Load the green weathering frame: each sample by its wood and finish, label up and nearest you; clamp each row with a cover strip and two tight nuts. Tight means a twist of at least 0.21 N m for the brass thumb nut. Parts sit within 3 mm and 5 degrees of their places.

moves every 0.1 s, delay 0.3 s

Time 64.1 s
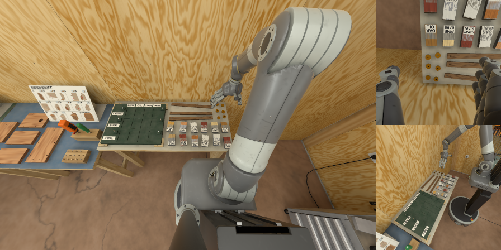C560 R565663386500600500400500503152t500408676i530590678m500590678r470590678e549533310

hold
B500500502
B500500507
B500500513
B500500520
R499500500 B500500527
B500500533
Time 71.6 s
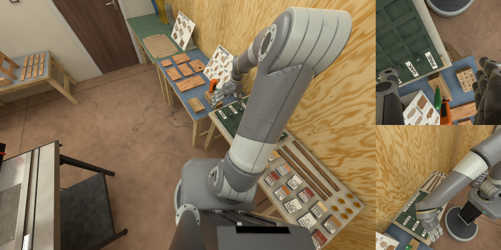C560 R566663386500600500400500503152t500408676i530590678m500590678r470590678e548533310

B500500416
B500500417
B500500418
B500500419
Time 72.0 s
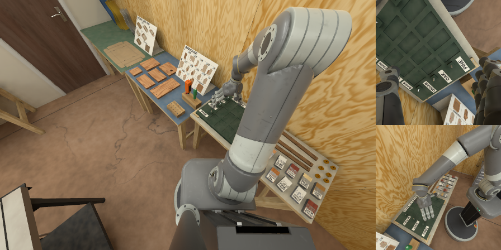C560 R566663386500600500400500503152t500408676i530590678m500590678r470590678e549533310

B500500420
B500500423
B500500427
B500500430
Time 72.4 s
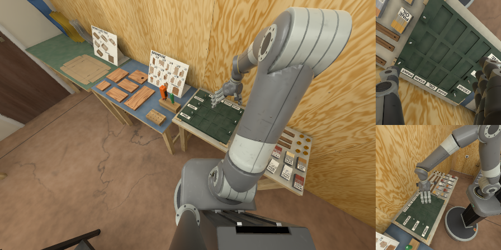C560 R566663386500600500400500503152t500408676i530590678m500590678r470590678e548533310

B500500434
B500500438
B500500443
R499500500 B500500448
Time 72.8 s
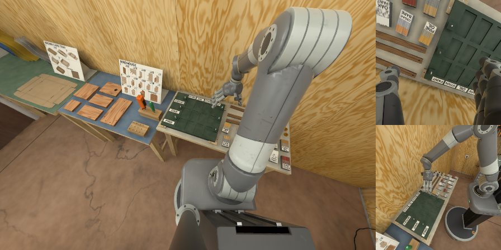C560 R566663386500600500400500503152t500408676i530590678m500590678r470590678e548533310

B500500454
B500500459
B500500465
B500500472
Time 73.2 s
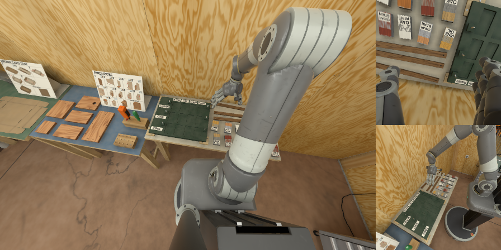C560 R565663386500600500400500503152t500408676i530590678m500590678r470590678e549533310

R499500500 B500500479
B500500485
R499500500 B500500491
hold
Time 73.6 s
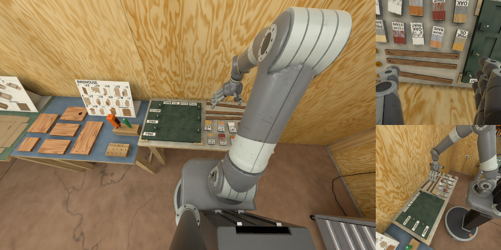C560 R565663386500600500400500503152t500408676i530590678m500590678r470590678e549533310

hold
hold
R504505497t500506500i500494500m500494500r500494500
R509512493500499500500t500512500i500488500m500488500r500488500
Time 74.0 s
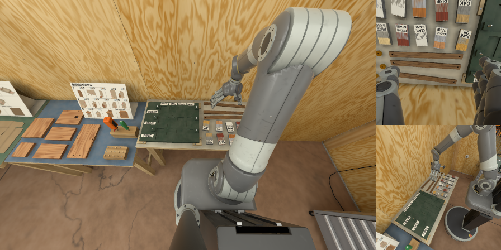C560 R565663386500600500400500502152t500408676i530590678m500590678r470590678e549533310

R514518489500498500500i500489500m500489500r500489500
R518523487500498500500t500509499i500490499m500490499r500490499
R522529483500498500500t500508499i500490499m500490499r500489499
R524533482t500507500i500489500m500489500r500489500
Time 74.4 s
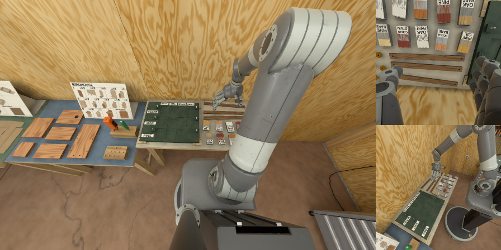C560 R570669383500600500400500501136t500419676i530578679m500578679r470578679e551534311

R524536482500498500500t500507500i500488500m500488500r500488500
R522538483t500507500i500487500m500487500r500487500
R518539486501498500500t500507500i500488500m500488500r500488500
R513539489t500508499i500488500m500488500r500488500
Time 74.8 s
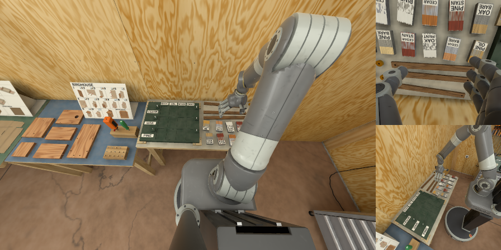C560 R578682376500600499400500498118t500426676i530567678m500567678r470567678e558538315

R507535494500498500500t500509499i500488500m500488500r500488500
R502528498t500510500i500488500m500488500r500488500
R501519500501499499500t500511500i500488500m500488500r500488500
R500511500501499499500t500511500i500489500m500489500r500490500
